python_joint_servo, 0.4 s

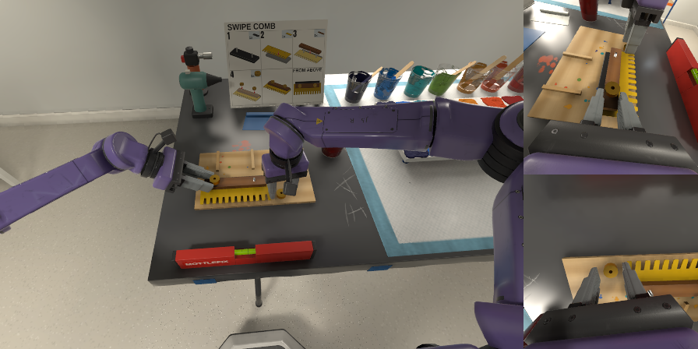R joints 106 31 67 101 76 87 -147, 484 -89 33, 0 0 -100, -14 99 0, 41. L joints 77 54 89 95 118 59 -90, 521 98 43, -1 -82 -58, -100 1 -1, 27. Torso joints 617. Base. Head -5 52. Camera 124 -7 566, 61 -5 -79, -9 -100 0
right.servo_j([1.844, 0.538, 1.171, 1.763, 1.318, 1.518, -2.570])
right.gripper.move(0.041)
left.servo_j([1.346, 0.947, 1.555, 1.658, 2.065, 1.032, -1.564])
left.gripper.move(0.027)
torso.move(0.617)
base.move(0.000, 0.000, 0.000)
head.move(-0.087, 0.908)

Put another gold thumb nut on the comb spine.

right.servo_j([1.826, 0.531, 1.162, 1.753, 1.314, 1.499, -2.593])
right.gripper.move(0.042)
left.servo_j([1.344, 0.941, 1.555, 1.648, 2.067, 1.037, -1.568])
left.gripper.move(0.000)
head.move(-0.085, 0.906)
